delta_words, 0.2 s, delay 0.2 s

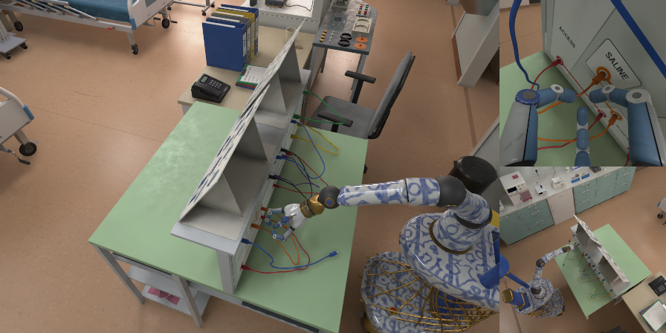R 75 988 570, -73 68 -5, -10 -4 99, 22, tips 0 -19 133, 16 9 133, -17 9 133. Base. Camera 1185, 0 75 66, 100 0 0

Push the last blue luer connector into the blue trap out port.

R right 19 down 5 near 3 tipaway 5 ccw 15 tipright 19 close 1t500499500i500500500m500500500 B500500500
